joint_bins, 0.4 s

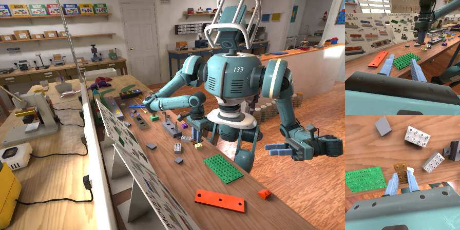R joints 62 24 -72 121 -110 108 117, 329 -51 78, 0 -1 -100, -45 -89 1, 25. L joints -19 16 39 120 -71 91 -83, 316 269 125, 44 -89 -12, -88 -40 -27, 43. Torso joints 440. Base. Camera 983 290 583, -72 -53 -45, -57 82 -6

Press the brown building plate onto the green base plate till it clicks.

162 61 85 60 138 92 151 0 128 128 128 128 128 128 128 100 128 128 128 128
